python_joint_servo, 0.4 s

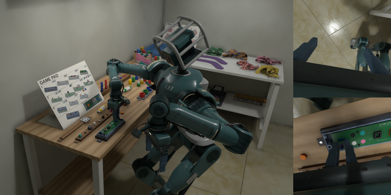R joints 86 52 -88 132 -92 91 -54, 325 -170 52, 0 0 -100, 72 69 0, 15. L joints 149 80 -123 105 -74 112 -155, 352 432 237, 0 0 -100, 0 -100 0, 110. Torso joints 256. Base. Camera 680 1098 838, -35 -82 -44, -93 37 5
right.servo_j([1.507, 0.911, -1.543, 2.312, -1.612, 1.584, -0.935])
right.gripper.move(0.015)
left.servo_j([2.608, 1.400, -2.147, 1.832, -1.293, 1.962, -2.703])
left.gripper.move(0.110)
torso.move(0.256)
base.move(0.000, 0.000, 0.000)

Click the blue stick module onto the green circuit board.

right.servo_j([1.494, 0.908, -1.552, 2.309, -1.630, 1.575, -0.936])
right.gripper.move(0.000)
